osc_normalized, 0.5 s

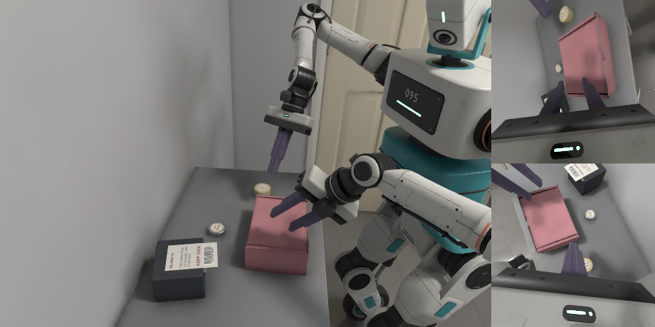R 458 -92 142, 38 33 -86, 66 -75 0, 0. L 482 110 132, 46 -47 -75, -73 29 -63, 46. Base. Camera 683 709 661, -15 -84 -52, -98 19 -1

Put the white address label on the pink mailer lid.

[0.000, 0.000, 0.000, 0.000, 0.000, 0.000, 1.00, 0.434, 0.204, -0.065, -0.430, -0.232, -0.264, 0.29, 0.000, 0.000, 0.000]
